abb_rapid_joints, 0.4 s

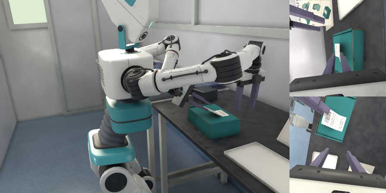R joints 108 41 -101 82 -71 90 -60, 522 -228 160, -2 11 -99, 99 17 0, 75. L joints 106 -8 -110 121 -135 95 48, 418 -81 125, 82 -12 -55, -56 -10 -82, 21. Torso joints 302. Base. Camera -151 -1085 575, 24 92 -32, 96 -27 -5
T_ROB_R: MoveAbsJ [108.1,41.4,-101.4,82.2,-71.5,89.5,-59.9], vmax, fine, tool0;
T_ROB_R: g_MoveTo 75.3;
T_ROB_L: MoveAbsJ [106.2,-7.9,-110.1,121.2,-135.2,94.9,47.9], vmax, fine, tool0;
T_ROB_L: g_MoveTo 21.1;
Set_torso [301.8];
Set_base [0.0,0.0,0.0];

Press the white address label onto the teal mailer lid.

T_ROB_R: MoveAbsJ [106.0,33.7,-102.1,86.2,-71.9,84.0,-49.2], vmax, fine, tool0;
T_ROB_L: MoveAbsJ [108.1,-3.1,-109.1,129.7,-134.3,97.7,50.0], vmax, fine, tool0;
T_ROB_L: g_MoveTo 56.2;
